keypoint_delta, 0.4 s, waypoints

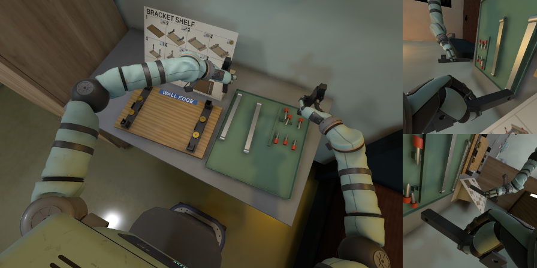R 352 640 379, 31 34 89, -94 -3 34, 15, tips 13 22 105, 18 49 105, 3 50 105. L 63 636 492, 25 74 62, -93 0 38, 15, tips 12 -23 104, 17 -50 105, 3 -50 105. Base. Camera 833, -5 92 38, 100 5 0

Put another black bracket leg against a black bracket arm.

R503500499485499506513500496t502515496i499488495m500497499 L502500499514500495486500506t500487497i500507497m500505498 B495523500
